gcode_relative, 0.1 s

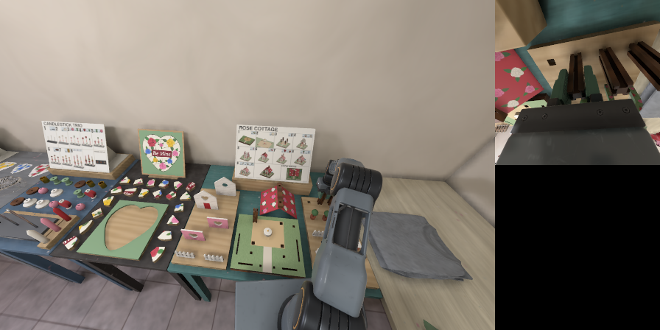R 560 -259 71, 0 0 -100, -15 -99 0, 24. Base. Camera 24 163 766, 75 -3 -66, -4 -100 0

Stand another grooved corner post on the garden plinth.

G91 G1 X0.0 Y0.2 Z-0.5 A0.0 B0.0 C0.0 S13.6
